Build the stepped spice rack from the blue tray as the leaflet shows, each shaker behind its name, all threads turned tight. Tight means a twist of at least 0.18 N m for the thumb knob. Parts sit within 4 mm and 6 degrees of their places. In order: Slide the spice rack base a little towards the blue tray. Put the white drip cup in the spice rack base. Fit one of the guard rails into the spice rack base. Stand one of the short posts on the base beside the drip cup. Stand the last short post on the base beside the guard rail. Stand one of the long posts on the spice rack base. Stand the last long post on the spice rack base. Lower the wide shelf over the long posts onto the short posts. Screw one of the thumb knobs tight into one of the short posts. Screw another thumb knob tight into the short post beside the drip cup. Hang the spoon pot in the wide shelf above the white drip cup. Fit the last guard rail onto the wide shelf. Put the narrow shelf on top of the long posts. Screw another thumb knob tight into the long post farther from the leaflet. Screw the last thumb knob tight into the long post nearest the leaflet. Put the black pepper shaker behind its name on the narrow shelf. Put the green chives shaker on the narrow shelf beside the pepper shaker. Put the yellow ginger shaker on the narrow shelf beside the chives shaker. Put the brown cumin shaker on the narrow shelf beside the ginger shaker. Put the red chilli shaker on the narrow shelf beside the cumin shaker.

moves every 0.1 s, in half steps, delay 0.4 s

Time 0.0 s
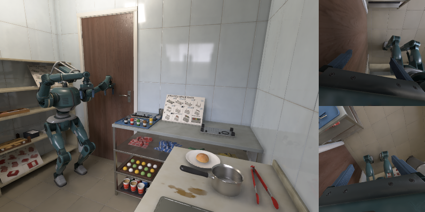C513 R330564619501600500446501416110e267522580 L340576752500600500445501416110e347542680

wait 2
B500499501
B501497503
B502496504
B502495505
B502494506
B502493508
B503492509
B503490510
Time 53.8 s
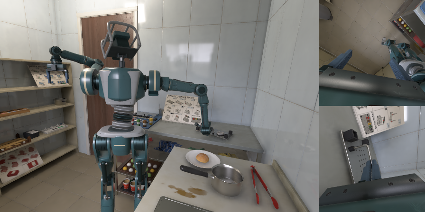C513 R608610569535517592513402513005e573528522 L319523533499600500600500508110e371489582

hold
R500502500
R500504500
R500508500
R500510500
R500510500
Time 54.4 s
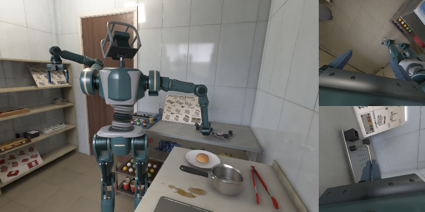C513 R608610569536517592513402513005e573528522 L319523533499600500600500508110e371489582

R500506500
hold
R500502500
hold
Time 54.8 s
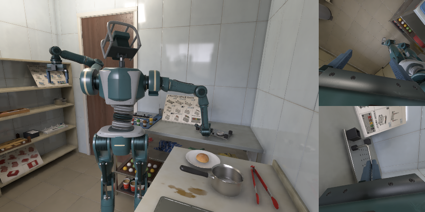C513 R608612569536516592513402513005e572530521 L319523533499600500600500508110e371489582

hold
R500502500500500502518
hold
hold
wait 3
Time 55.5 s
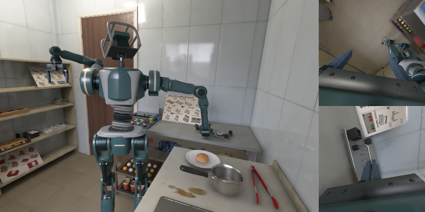C513 R608613569536517592513402513011e572530521 L319523533500600500600500508110e371489582

R499500496
R496498487
R486496484
R474492484498498502500
R458492496495496505500
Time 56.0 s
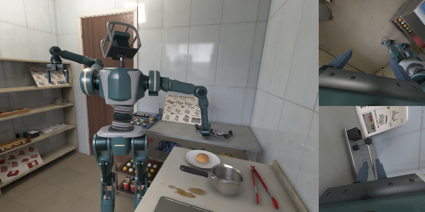C513 R608613569535517592513402513023e572530521 L319523533499600500600500508110e371489582

R439494520494492511500
R422496540492490513500
R415496549492488515500
R412498551490486517500
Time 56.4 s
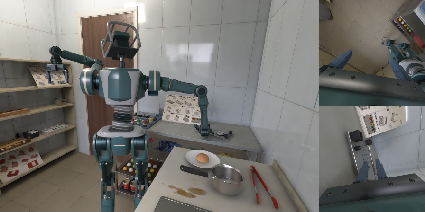C513 R604612566534519592514402514023e573527522 L319523533499600500600501508110e371489582

R410500552490486517500
R410500552490488517500
R412500551490488517500
R412500551488488516500
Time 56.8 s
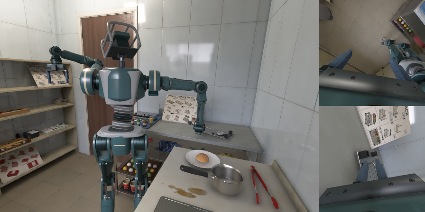C513 R585611576523528593524406523023e573520527 L319523533499600500600501508110e371489582

R412500551488488515500
R410498550488488515500
R411498548488488516500
R411500548488490516500
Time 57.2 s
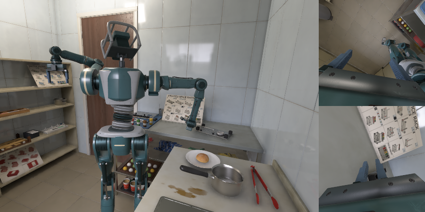C513 R568611586513537592532411531023e573516529 L319523533499600500600501508110e371489582

R413500549488490516500
R413500549488490516500
R413500549486490516500
R413498549486490514500
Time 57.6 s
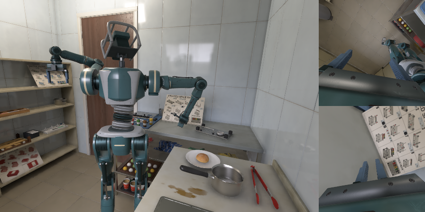C513 R549610597501546589539418542023e573517529 L319523533499600500600501508110e371489582

R413498549486490514500
R411498548486490516500
R413498549486490516500
R413498549486490514500
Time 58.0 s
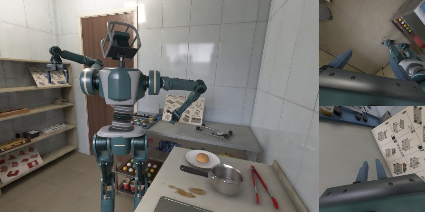C513 R530610608488554584545428553023e572526527 L319523533499600500600501508110e371489582

R411500546486490514500
R411500546484492514500
R411498546484492514500
R413498547484490514500
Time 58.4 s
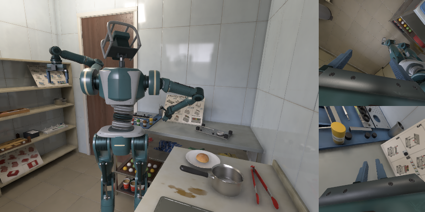C513 R511609618476560577548439563023e569540531 L319523533499600500600501508110e371489582

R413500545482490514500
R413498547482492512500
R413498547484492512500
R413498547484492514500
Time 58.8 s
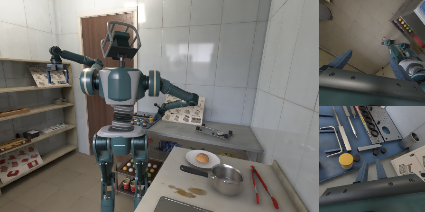C513 R491609629465564568550451572023e562550544 L319523533499600500600501508110e371489582

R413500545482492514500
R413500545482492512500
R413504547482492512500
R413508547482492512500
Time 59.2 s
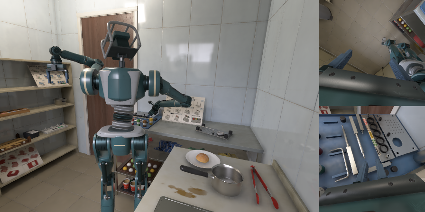C513 R470608640453568555548468581023e550555560 L319523533499600500600501508110e371489582

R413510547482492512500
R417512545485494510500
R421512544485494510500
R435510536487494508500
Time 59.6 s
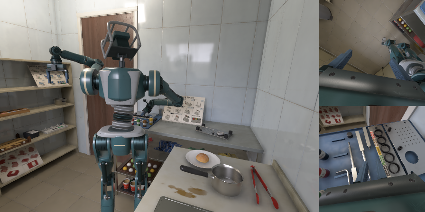C513 R451609651443570543545483588023e534558574 L319523533499600500600501508110e371489582

R456506524491496505500
R478504511
R493502505498500502500
hold
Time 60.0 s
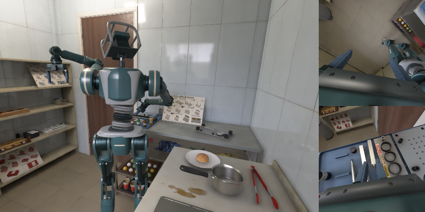C513 R436611659436570532542496591023e513559583 L319523533499600500600501508110e371489582

hold
hold
R500506500
R500514500
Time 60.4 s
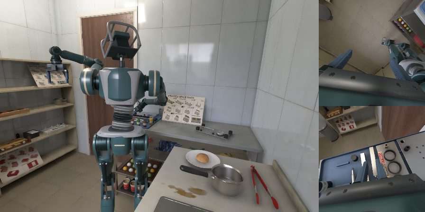C513 R431612661434570529540500592023e508559584 L319523533499600500600501508110e371489582

R500524502502500498500
R502532502
R502534500
R500530500
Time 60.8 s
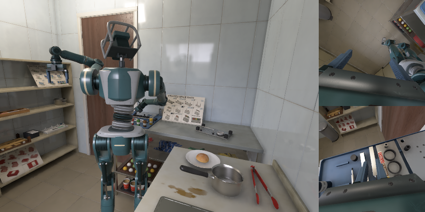C513 R431614661434570529540500592023e508559584 L319523533499600500600501508110e371489582

R500520500
R500512502
hold
hold
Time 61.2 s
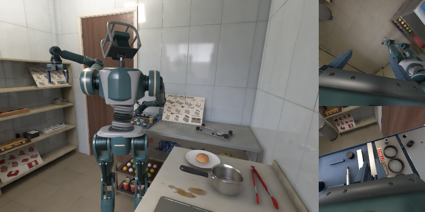C513 R431620661435570529540499592023e504562583 L319523533499600500600501508110e371489582

R502500500
hold
R500500500500500500478
R500500500
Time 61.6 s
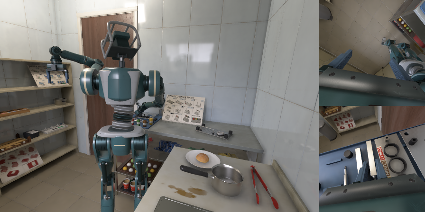C513 R431622662435570529540499591023e503562583 L319523533500600500600500508110e371489582

hold
hold
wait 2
R500492500
R502484498
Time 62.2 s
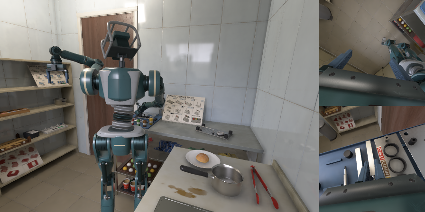C513 R431622662435570529540499591015e503562583 L319523533499600500600500508110e371489582

R509468495498500498500e533484507
R520460489497500495500
R546460474493502493500
R568468459489502490500
R586476449487500488500
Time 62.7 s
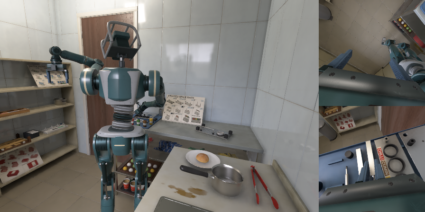C513 R432619661436571529540499591015e506561583 L319523533500600500600500508110e371489582

R590482446486500486500
R594486444484500484500
R594488444484500484500e572466475
R594488444486502484500
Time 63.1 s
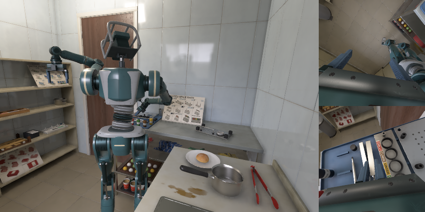C513 R448611652442578525542502591015e523556581 L319523533500600500600500508110e371489582

R594488444486502484500
R594490444484500484500
R594488446484500484500
R594488446486502484500
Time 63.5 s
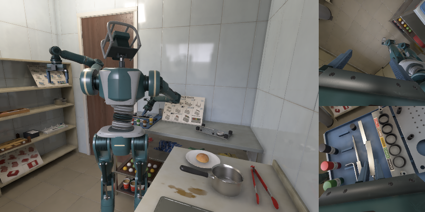C513 R465608642451585518543506590015e540550575 L319523533500600500600500508110e371489582

R594486446486502484500
R596488444486502482500
R596488446486502482500
R594488444486502484500
